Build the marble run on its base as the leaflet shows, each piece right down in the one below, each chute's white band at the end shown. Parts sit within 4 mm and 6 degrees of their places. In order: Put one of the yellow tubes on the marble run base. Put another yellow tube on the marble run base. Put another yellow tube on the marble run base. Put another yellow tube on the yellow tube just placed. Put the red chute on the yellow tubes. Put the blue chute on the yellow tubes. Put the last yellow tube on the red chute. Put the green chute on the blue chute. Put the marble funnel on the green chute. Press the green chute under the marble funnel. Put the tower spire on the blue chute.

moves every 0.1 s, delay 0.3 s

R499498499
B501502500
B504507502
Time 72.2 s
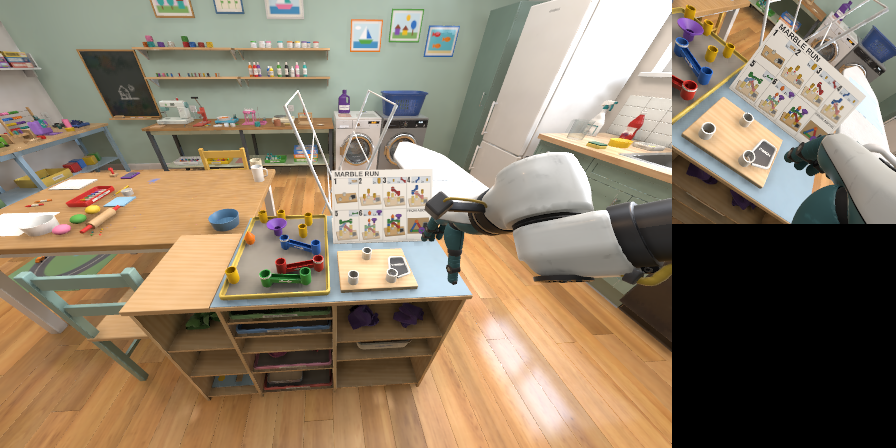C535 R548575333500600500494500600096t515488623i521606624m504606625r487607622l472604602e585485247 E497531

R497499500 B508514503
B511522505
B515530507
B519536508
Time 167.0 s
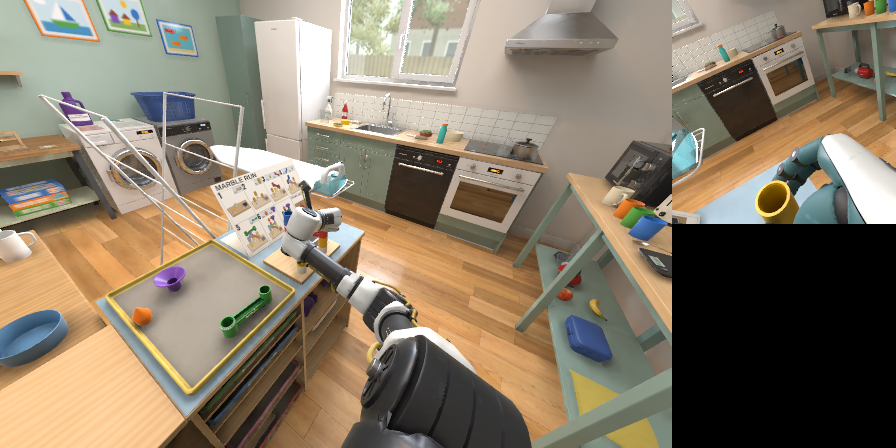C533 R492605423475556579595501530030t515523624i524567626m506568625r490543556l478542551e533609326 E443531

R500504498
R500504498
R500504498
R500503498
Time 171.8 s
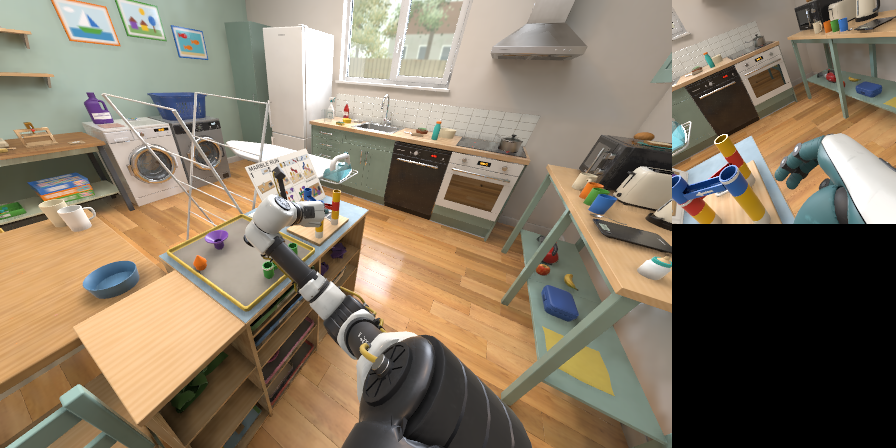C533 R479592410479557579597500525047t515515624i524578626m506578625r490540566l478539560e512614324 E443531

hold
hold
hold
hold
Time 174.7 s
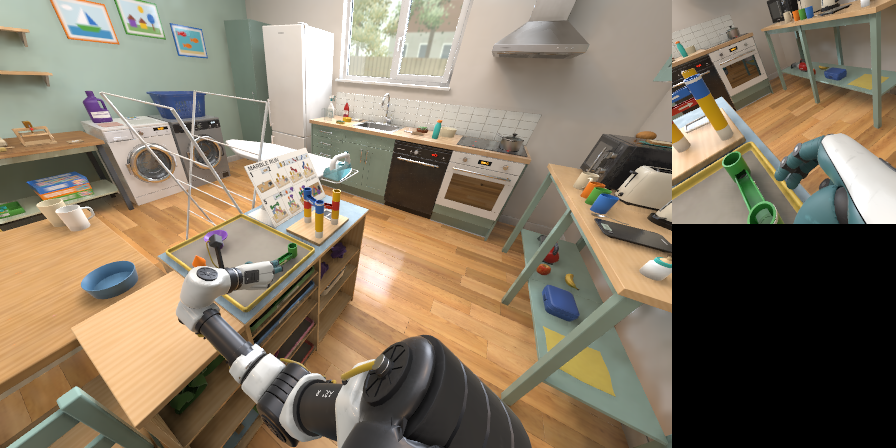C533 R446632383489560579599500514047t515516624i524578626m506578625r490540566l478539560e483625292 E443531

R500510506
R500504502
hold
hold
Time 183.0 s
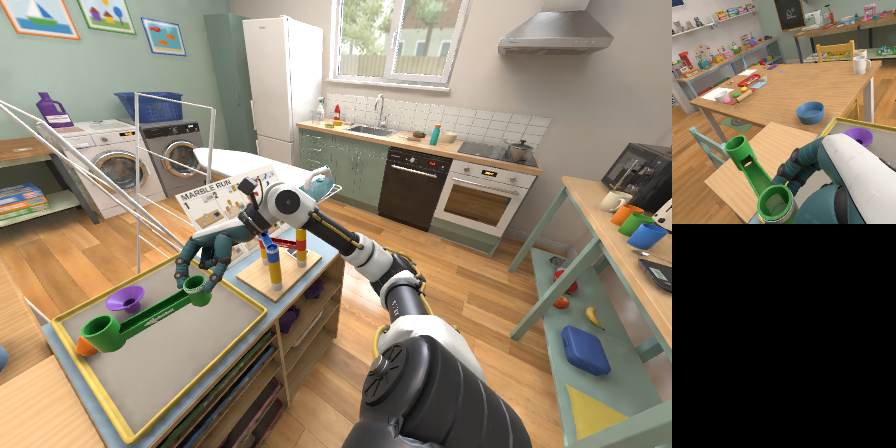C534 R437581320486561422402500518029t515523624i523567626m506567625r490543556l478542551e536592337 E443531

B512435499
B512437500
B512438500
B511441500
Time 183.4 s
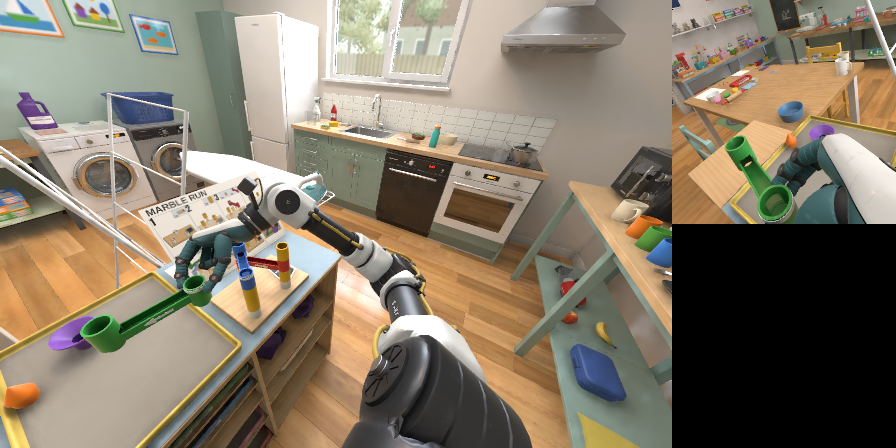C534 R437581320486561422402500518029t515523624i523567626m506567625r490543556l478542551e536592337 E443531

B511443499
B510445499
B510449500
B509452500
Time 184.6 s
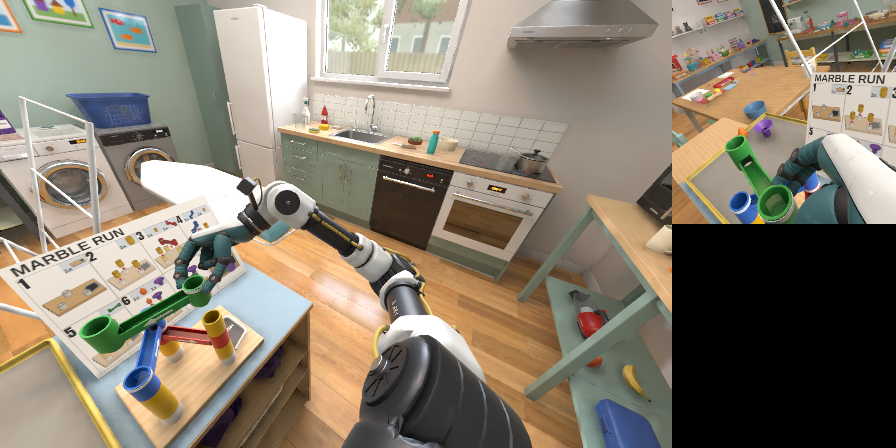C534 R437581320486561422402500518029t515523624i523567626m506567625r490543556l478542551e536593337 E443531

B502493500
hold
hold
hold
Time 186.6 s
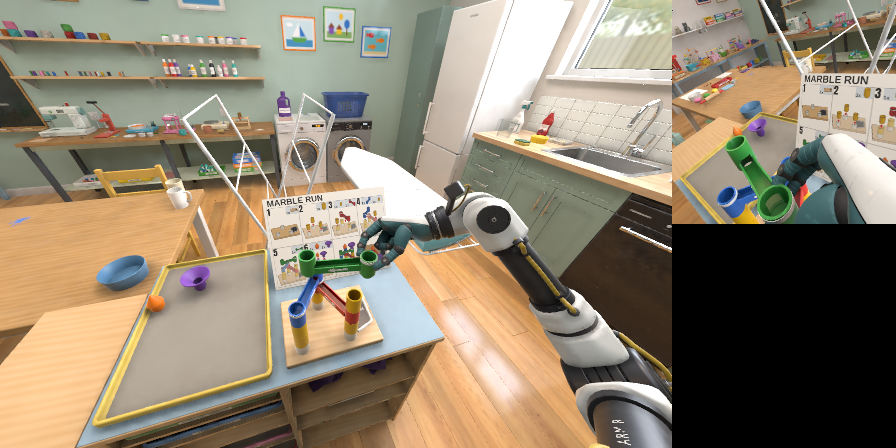C535 R516580336436561452440500580029t515523624i523567626m506567625r490543556l478542551e601592281 E486531

hold
R494500497500493500500
R488503494500486500500
R481508491500478500500
R479513490501476500500
R485515492501482500500
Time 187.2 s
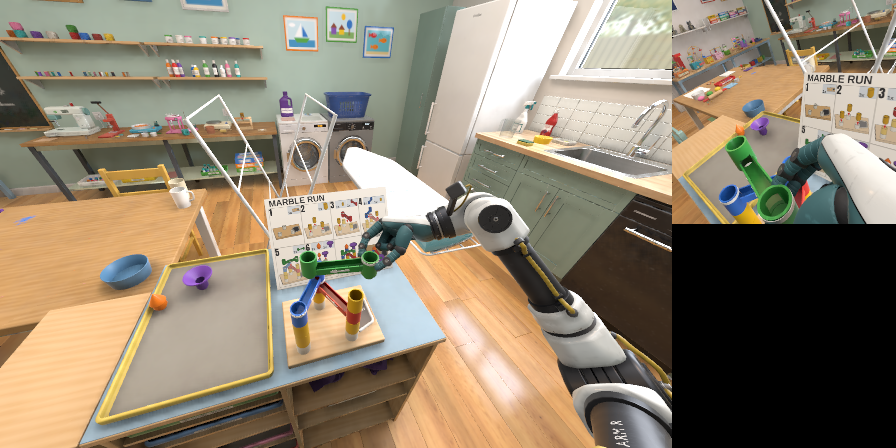C535 R514581335442561445431500573029t515523624i523567626m506567625r490543556l478542551e595596284 E486531

R493514495500491500500
R499509497500497500500
hold
hold
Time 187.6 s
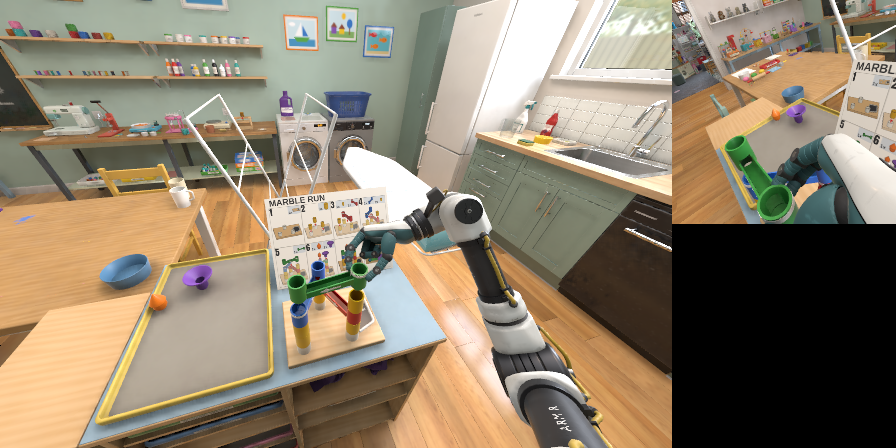C535 R510587332454561435418500557029t515523624i523567626m506567625r490543556l478542551e581605290 E486531

hold
hold
hold
R499499498
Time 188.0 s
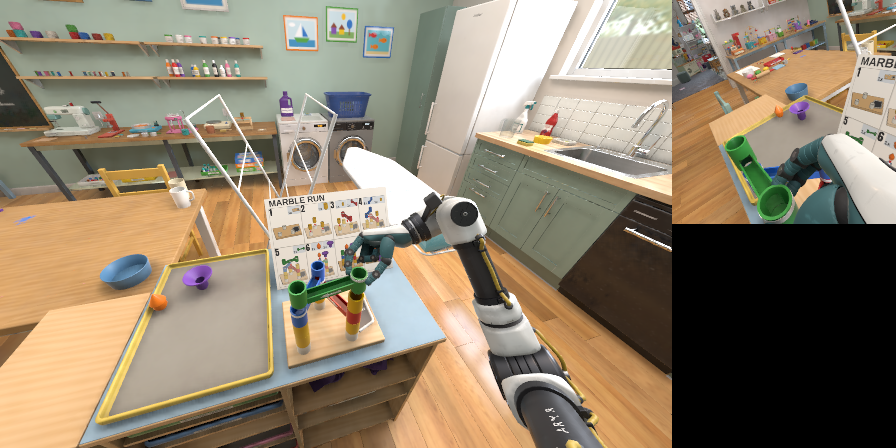C535 R510588332455561435418499557029t515523624i523567626m506567625r490543556l478542551e580606290 E486531

R498502498
R498504499499501500500
R497505499
R498505499
R498504498
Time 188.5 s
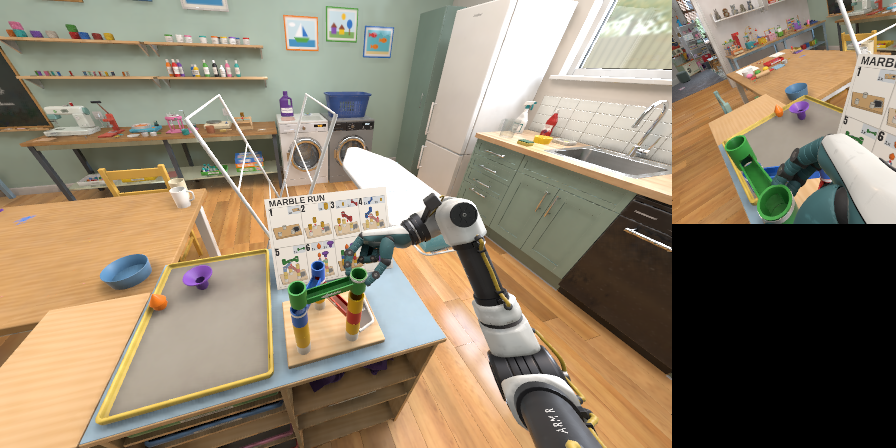C535 R510589332454560435418500557029t515523624i523567626m506567625r490543556l478542551e580606290 E486531

R499503499
R499503499
R499504499
R499504498
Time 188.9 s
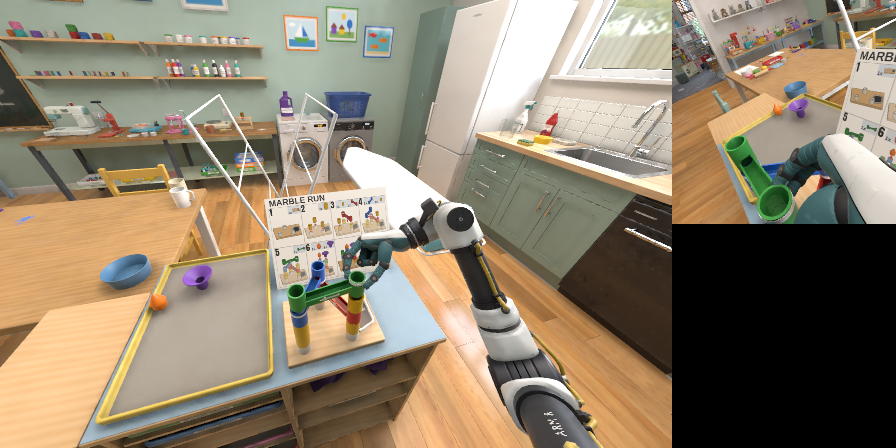C535 R509591331454560435418500557029t515523624i523567626m506567625r490543556l478542551e580607288 E486531

R499504499
R499504499500500501500
R499505499
R499503499
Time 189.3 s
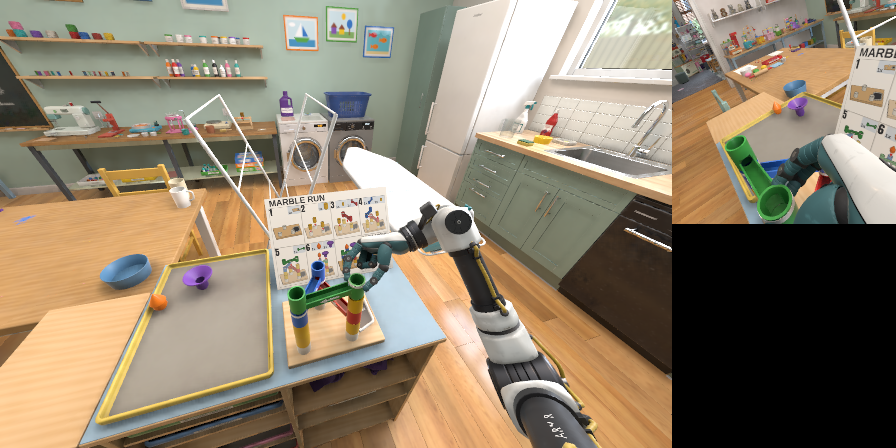C535 R509593331454560435418500558029t515523624i523567626m506567625r490543556l478542551e580608288 E486531

hold
hold
Rt500509498i500495499m500497499
R499498499t499500500i500499500m500499500
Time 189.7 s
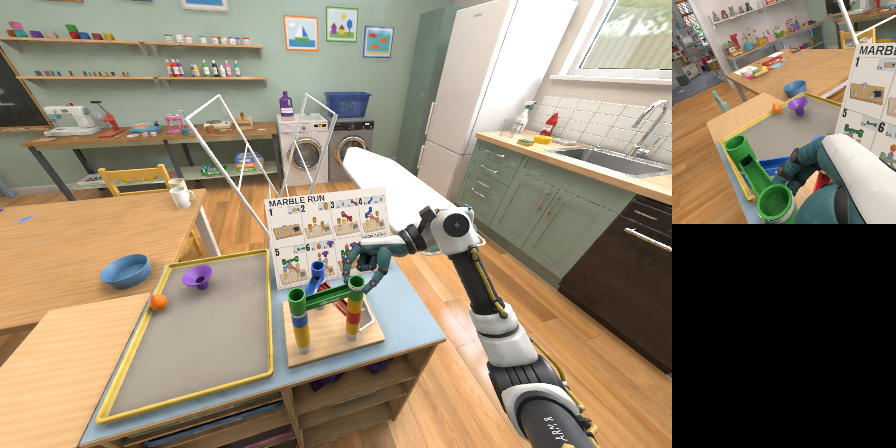C535 R509595332453559435418499558029t515523624i524567626m506568625r490543556l478542551e579609287 E486531

Rt500498500i500502500m500502500
Rt500496500i499504500m500504500
Rt500493500i500511500m500510500r500499502l500499501
Rt500493500r500496504l501497503
Rt500497500i500506499r500499505l500499504
Rr500499503l500499503
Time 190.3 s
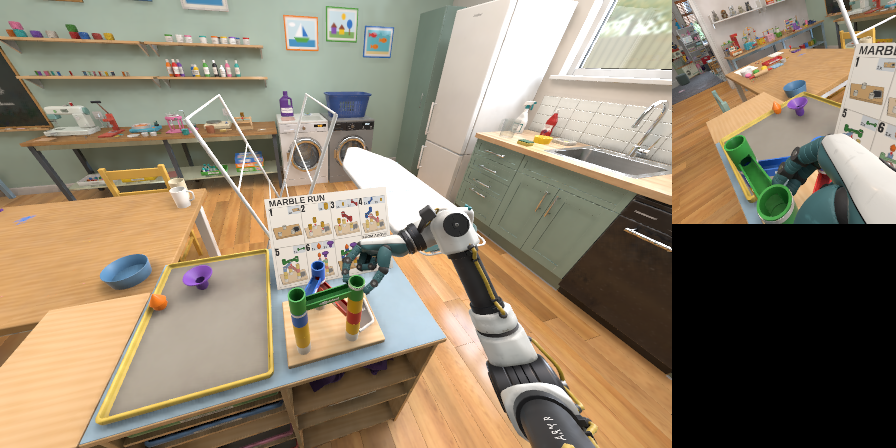C535 R509595332453559434418499558043t515517624i524575626m506575625r490542557l478541551e579609287 E486531

Rr500501505l500501504
R499492500500501499500t500497500i500504500m500504500l501499504
R499481502500502499500l501499504
R489473509500505500500t500497500r500500502
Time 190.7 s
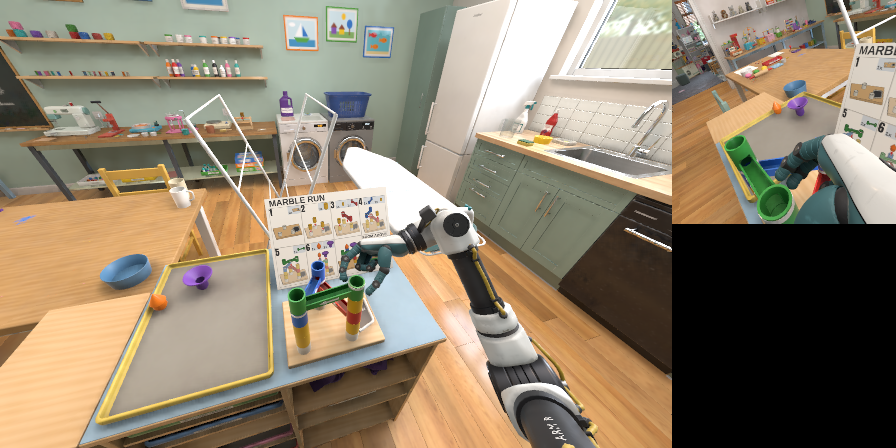C535 R509595332453559434418499558048t515515624i523578625m506578625r490541561l478540555e579609287 E486531

R471472519500511500500
R455478526500515501500r500499501
R450488527500516500500r500499501
R456496523500515500500
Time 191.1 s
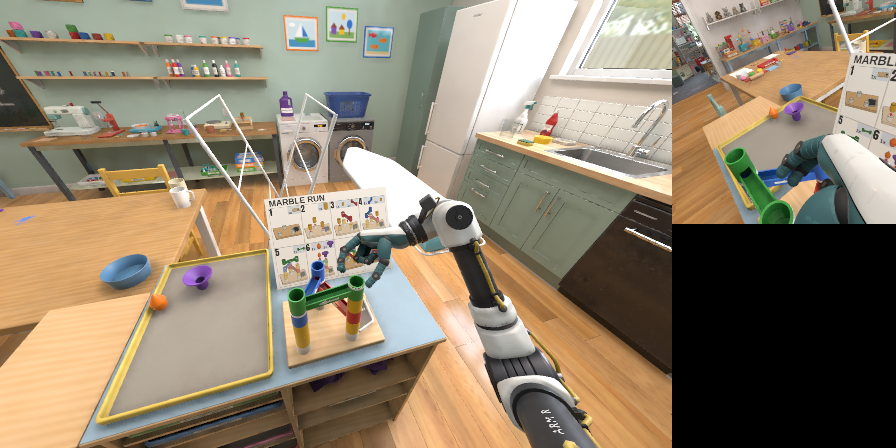C535 R505587336449559438422500563055t515512624i524582625m506582625r490541565l479539559e574608292 E486531

R466500518500514500500
R480500511500510500500
R490500505
R497499501
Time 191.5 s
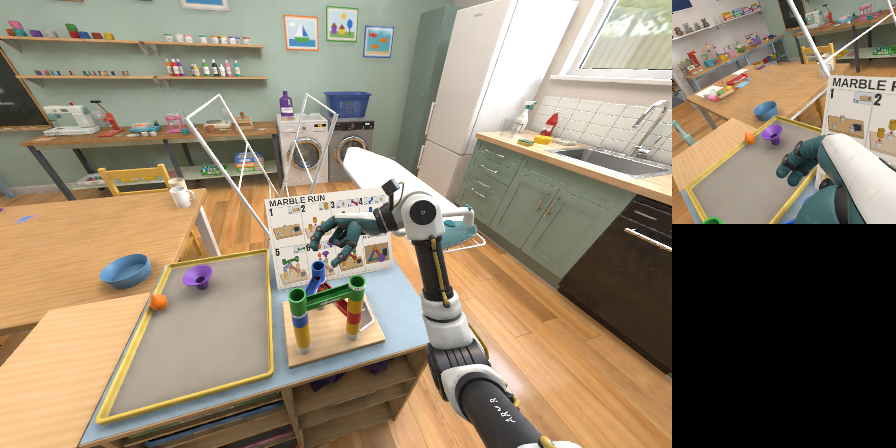C535 R489584345438559448436500577055t515512624i524582625m506582625r490540566l479539559e551613296 E486531

hold
hold
B500502500
B499507498
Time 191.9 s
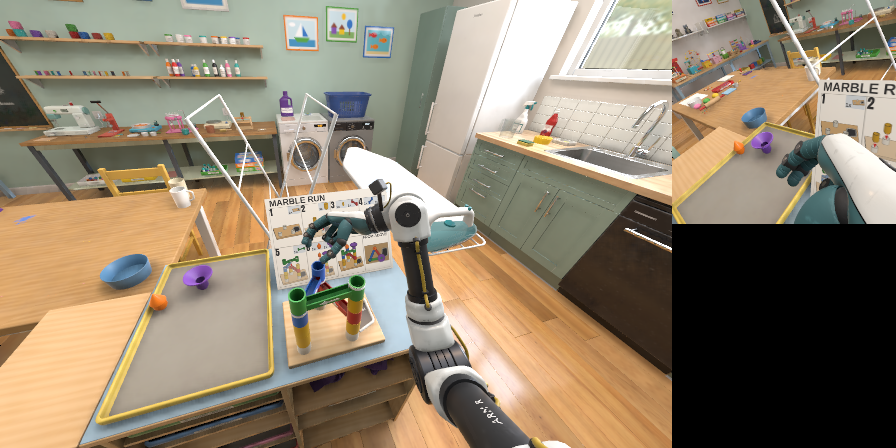C535 R486585347436559451439500580055t515512624i524582625m506582625r490540566l479539559e547614296 E486531

B498515496
B498524494
B497532493
B496540491
B495546490
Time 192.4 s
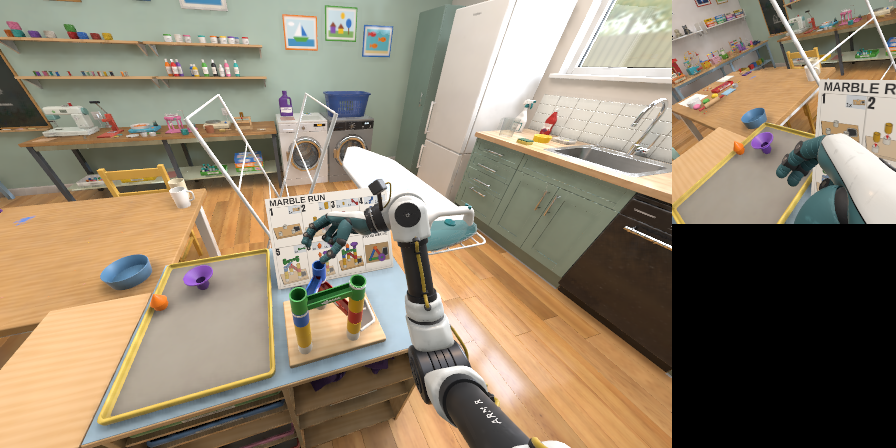C535 R486585347436559451439500580055t515512624i524582625m506582625r490540566l479539559e544614295 E486531

B495552488
B495557487
B495563485
B494567485
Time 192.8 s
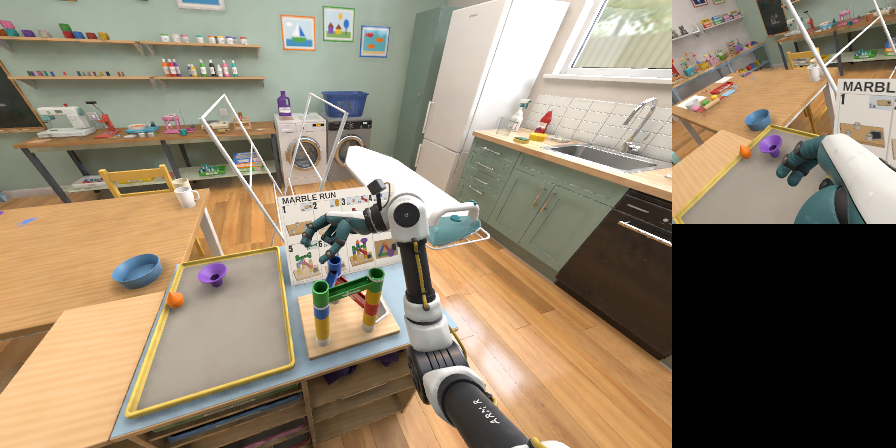C535 R486585347436559451439500580055t515512624i524582625m506582625r490540566l479539559e544614295 E486531

B494569484
B494570484
B494570483
B493571484
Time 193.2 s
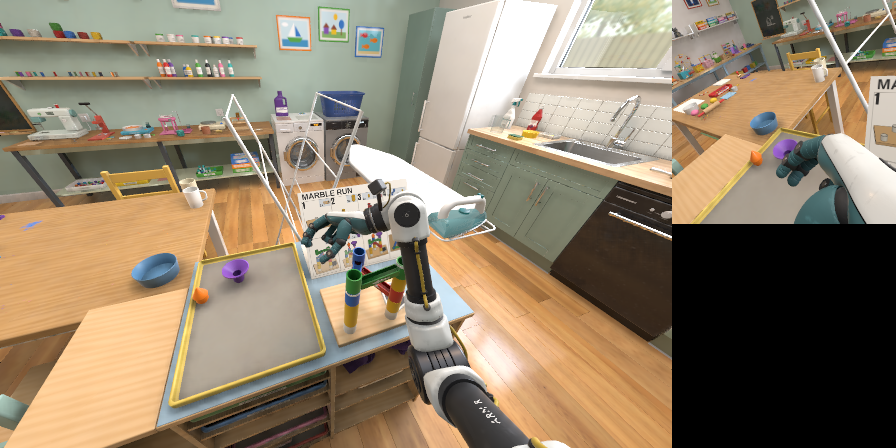C535 R486585347436559451439500580055t515512624i524582625m506582625r490540566l479539559e546614296 E486531

B493569484
B494567485
B494563485
B494560486
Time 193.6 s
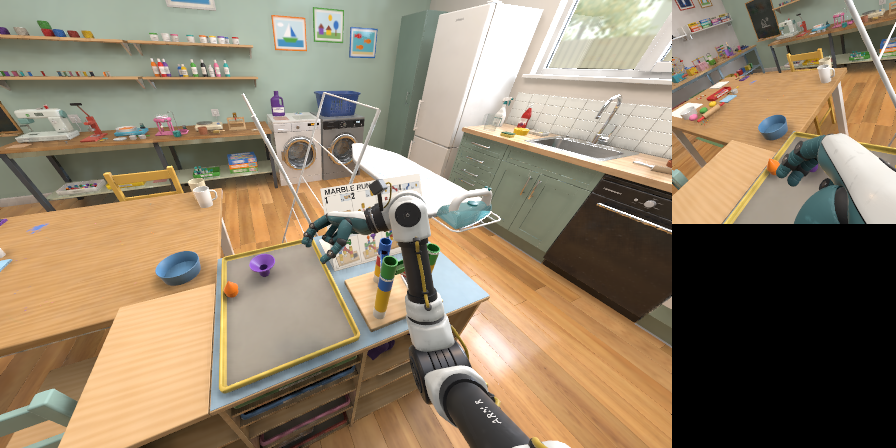C535 R486585347436559451439500580055t515512624i524582625m506582625r490540566l479539559e544614294 E486531

B495554487
B496548489
B496541491
B496535492
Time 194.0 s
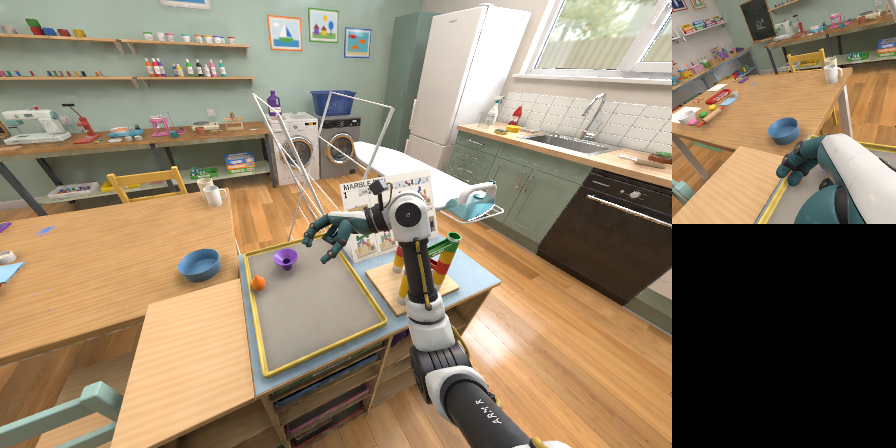C535 R487585347436559451439500580055t515512624i524582625m506582625r490540566l479539559e548614296 E486531

B497527494
B498518496
B499510498
hold
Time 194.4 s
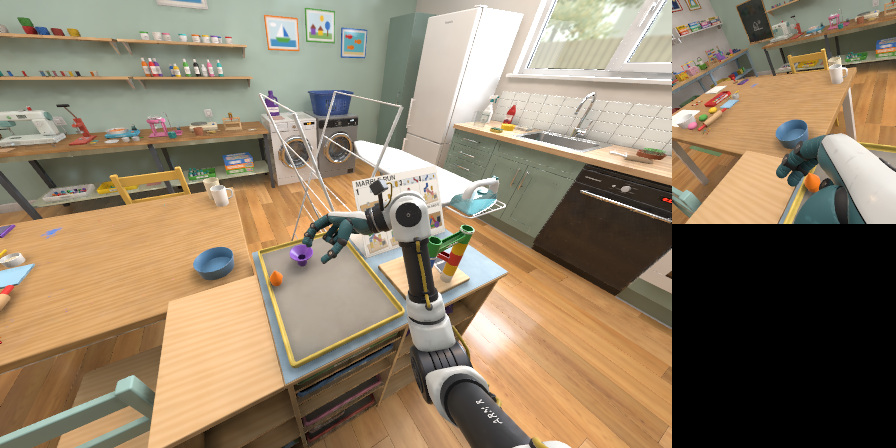C535 R487585347436559451439500580055t515512624i524582625m506582625r490540566l479539559e548614296 E486531

hold
hold
hold
hold
